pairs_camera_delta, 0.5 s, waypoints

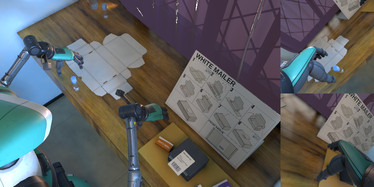R 43 110 1233, 0 55 84, 83 -47 31, 96, tips 15 -12 123, 21 106 124, 4 106 125, -13 107 122, -28 104 102. L -308 -103 1296, 0 55 83, -89 39 -26, 82, tips 15 -1 126, 21 -96 126, 4 -100 125, -12 -98 122, -28 -97 106. Base. Camera 1185, 0 -55 -84

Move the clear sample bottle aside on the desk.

L: position x=+1 y=+18 z=+38 rotation rx=-0.1 ry=+2.2 rz=+3.4 grip=-14 thumb thumb_x=+0 thumb_y=-11 thumb_z=+0 index index_x=+0 index_y=+8 index_z=+0 middle middle_x=+0 middle_y=+9 middle_z=+0 ring ring_x=+0 ring_y=+6 ring_z=+0 little little_x=+0 little_y=+3 little_z=+1
